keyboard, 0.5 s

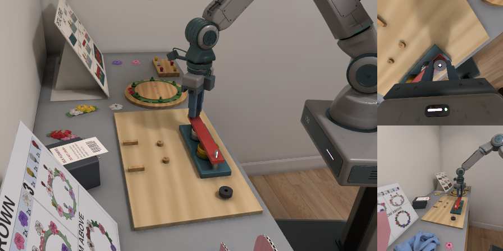R 54 501 953, 0 100 0, 44 0 90, 31. Camera 586, 3 50 86, 100 -7 0

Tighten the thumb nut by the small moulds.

> r1 e60 x8
